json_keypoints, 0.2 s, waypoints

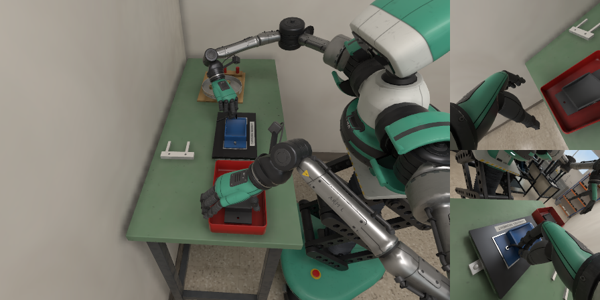R 494 -197 71, -5 10 -99, -55 83 11, 0, tips 15 39 124, 24 53 126, 6 54 126, -10 43 56, -22 42 51. L 464 279 168, 0 0 -100, -100 1 0, 96, tips 15 10 124, 21 -102 125, 4 -104 125, -12 -104 121, -28 -102 104. Base. Camera 448 622 695, 6 -70 -71, -100 -7 -2
{"right": {"points": [500.5, -208.5, 190.1, 499.4, -204.9, 69.7, 488.4, -188.4, 72.0], "thumb": [15.2, 38.6, 124.1], "index": [23.9, 53.0, 125.8], "middle": [6.3, 54.1, 125.7], "ring": [-10.0, 43.3, 56.2], "little": [-22.2, 41.5, 51.0]}, "left": {"points": [463.8, 278.8, 288.2, 406.1, 280.0, 168.0, 522.1, 278.6, 168.3], "thumb": [15.1, 9.7, 123.8], "index": [21.3, -102.1, 125.5], "middle": [3.7, -103.8, 125.3], "ring": [-12.4, -104.2, 121.4], "little": [-27.6, -101.5, 103.8]}, "base": [0.0, 0.0, 0.000]}

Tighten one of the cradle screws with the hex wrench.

{"right": {"points": [499.5, -217.3, 190.6, 499.7, -212.7, 70.3, 492.4, -194.2, 72.7], "thumb": [18.7, 54.8, 118.1], "index": [21.9, 45.0, 122.8], "middle": [6.0, 46.2, 121.3], "ring": [-10.1, 43.4, 55.7], "little": [-21.7, 41.7, 51.6]}, "left": {"points": [463.8, 277.3, 288.4, 405.4, 279.0, 168.6, 521.4, 277.6, 168.2], "thumb": [15.2, 10.6, 123.9], "index": [21.3, -103.1, 125.6], "middle": [3.7, -103.3, 125.5], "ring": [-12.3, -103.9, 121.4], "little": [-27.9, -103.1, 103.4]}, "base": [0.1, 0.1, 0.001]}
